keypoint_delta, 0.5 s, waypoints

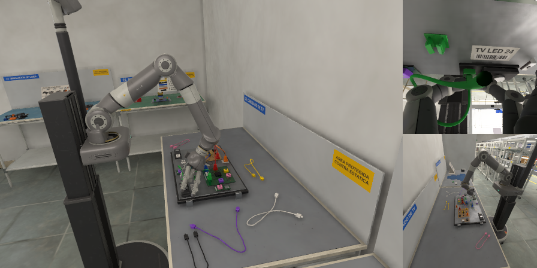R -138 677 1091, -58 80 -16, 21 -4 -98, 5, tips 0 -17 157, 30 126 155, 0 12 159, -30 126 156. Base. Camera 739, -2 36 93, 100 6 0

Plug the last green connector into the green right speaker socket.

R501499500500498495498498505t500506498i500500500m500489496r500500500 B500500500
